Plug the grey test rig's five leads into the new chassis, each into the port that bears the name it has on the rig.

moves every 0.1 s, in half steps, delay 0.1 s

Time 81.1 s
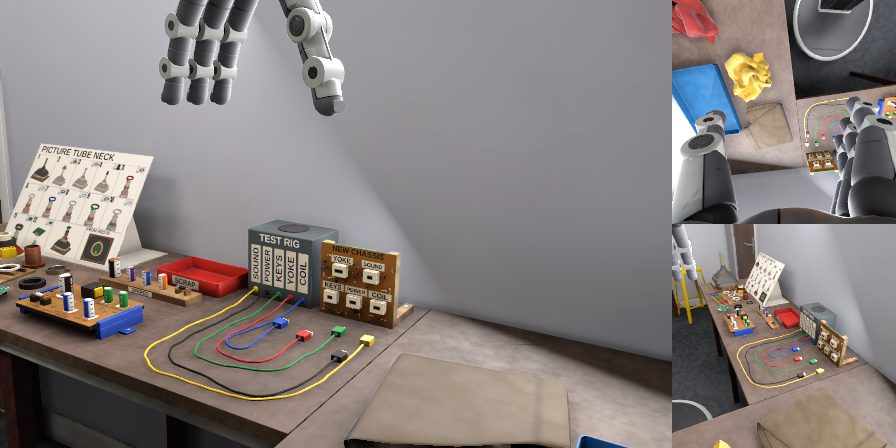C513 R481499394500600500425500566152t500408676i530590678m500590678r470590678e390394382

hold
B505500500
B518500500
B534500500
B545500500
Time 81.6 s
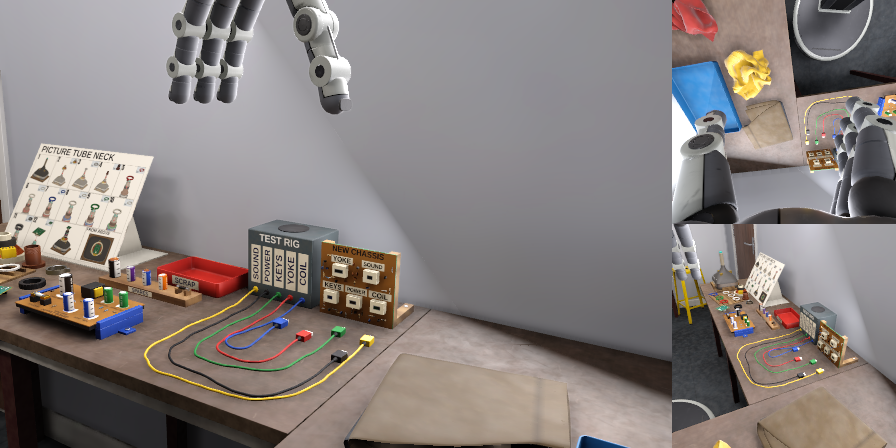C513 R484498397500600500425500566152t500408676i530590678m500590678r470590678e392394385

B548500500
B544500500
B533500500
B517500500
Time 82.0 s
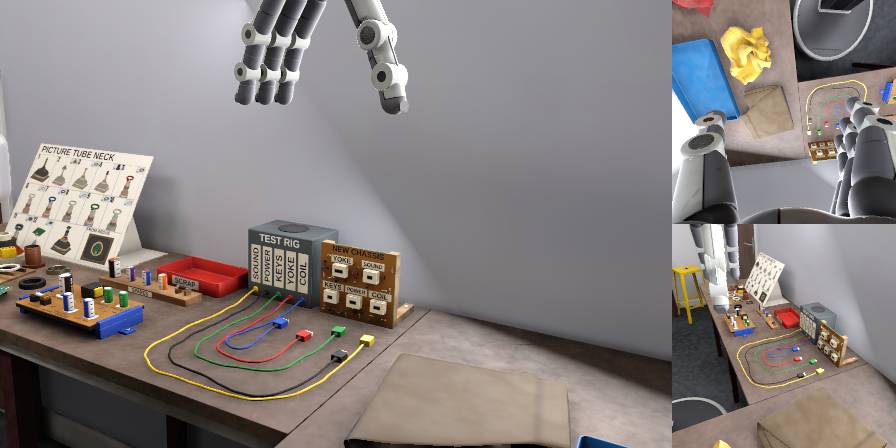C513 R498499413500600500425500566152t500408676i530590678m500590678r470590678e405394400

hold
hold
hold
hold
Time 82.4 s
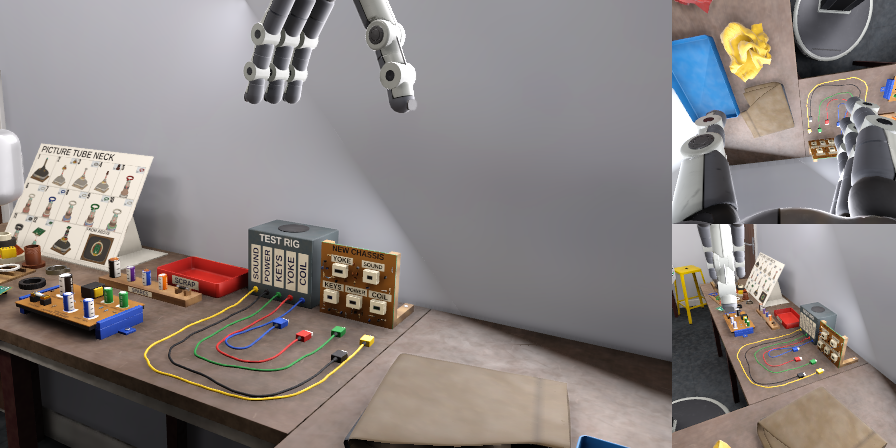C513 R499498414500600500425500566152t500408676i530590678m500590678r470590678e408394403

hold
hold
hold
hold
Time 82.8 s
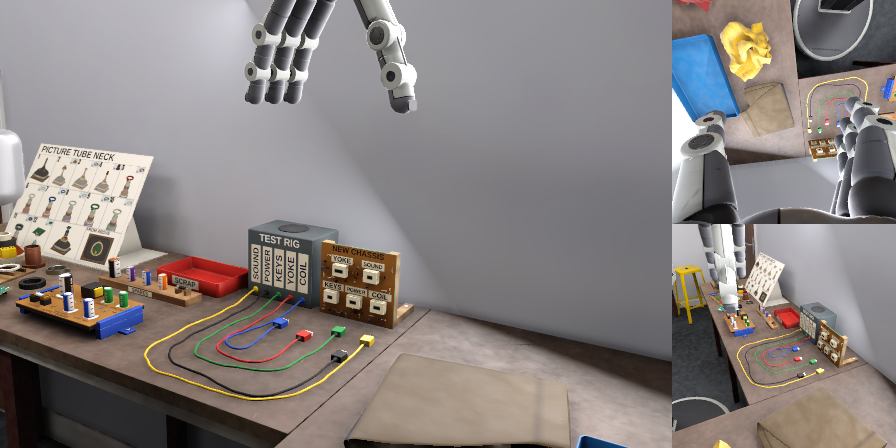C513 R499498415500600500425500566152t500408676i530590678m500590678r470590678e408394403

hold
Ri500504499r500504499
Ri500514494r500514494
Ri500522488r500522488
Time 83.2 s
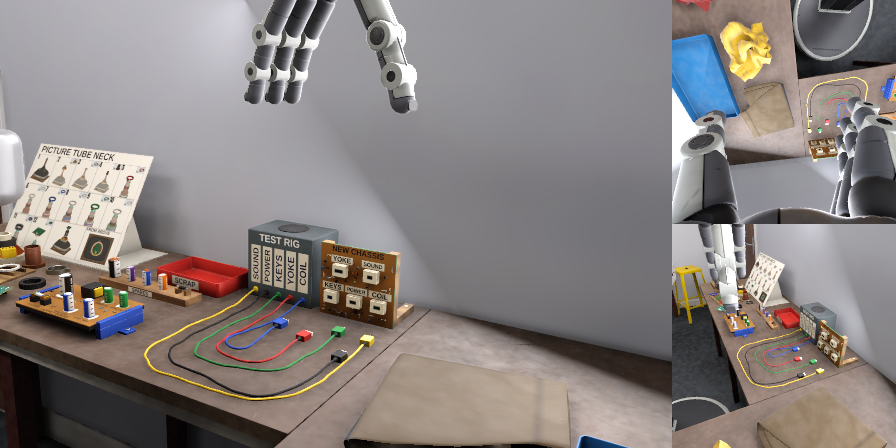C513 R499499415500600500425500566152t500408676i530593677m500590678r470593677e408394403

Ri500520488r500520488
Ri500516489r500516489
Ri500514489r500514489
hold
